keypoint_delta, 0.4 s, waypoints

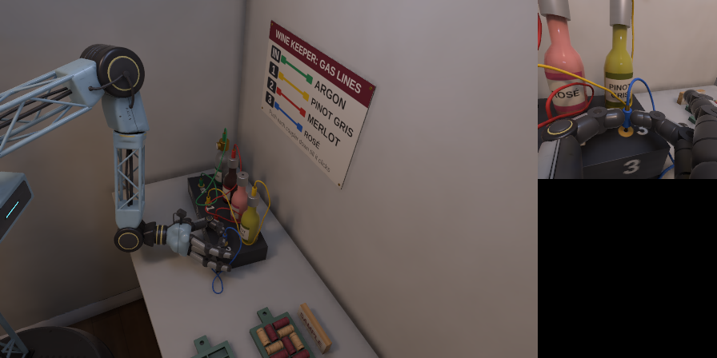R -39 841 712, 99 9 13, 13 -2 -99, 6, tips 0 -16 157, 30 94 176, 0 14 158, -30 94 176. Base. Camera 942, 7 64 77, 99 -12 0

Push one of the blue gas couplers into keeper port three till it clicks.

R500502500501500494499500506t500510495i500500500m500481487r500500500 B500500500
